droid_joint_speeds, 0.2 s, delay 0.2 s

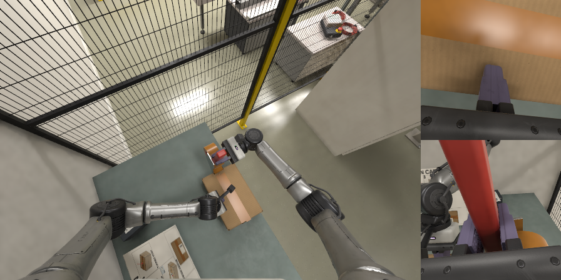R joints 24 19 -45 74 121 -85 73, 396 -24 1174, -48 88 0, 87 47 12, 22. L joints 23 18 -92 95 13 -58 29, 246 -45 983, 17 -32 -93, -88 -48 0, 0. Torso joints 720. Base. Head 0 69. Camera 216 0 1843, 36 0 -93, 0 -100 0

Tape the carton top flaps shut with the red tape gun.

[-0.14, 0.14, 0.00, 0.22, 0.02, 0.06, 0.16, 1.00, 0.00, 0.00, 0.00, 0.00, 0.00, 0.00, 0.00, 1.00, 0.000, 0.000, 0.000, 0.00, 0.00, 0.00]
